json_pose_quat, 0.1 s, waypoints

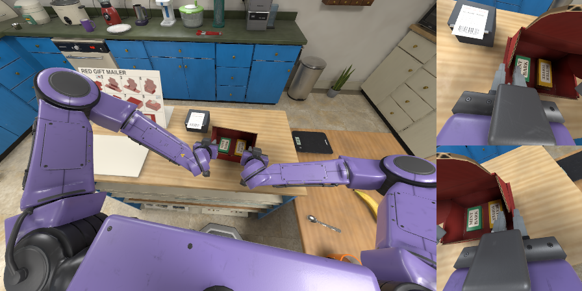R 482 -81 107, 81 -5 -58, -9 -100 -4, 20. L 495 110 105, 81 -4 -58, -3 -100 3, 20. Base. Head 10 56. Camera 120 12 653, 55 10 -83, 17 -98 0
{"right": {"position": [0.482, -0.081, 0.107], "rotation": [0.000, 0.888, -0.049, 0.457], "gripper": 0.020}, "left": {"position": [0.495, 0.110, 0.105], "rotation": [0.022, 0.890, -0.004, 0.455], "gripper": 0.020}, "base": [0.000, 0.000, 0.000], "head": [0.175, 0.976]}

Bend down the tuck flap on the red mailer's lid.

{"right": {"position": [0.473, -0.087, 0.112], "rotation": [-0.016, 0.914, -0.047, 0.402]}, "left": {"position": [0.489, 0.113, 0.107], "rotation": [0.017, 0.909, -0.012, 0.417]}, "head": [0.175, 0.971]}
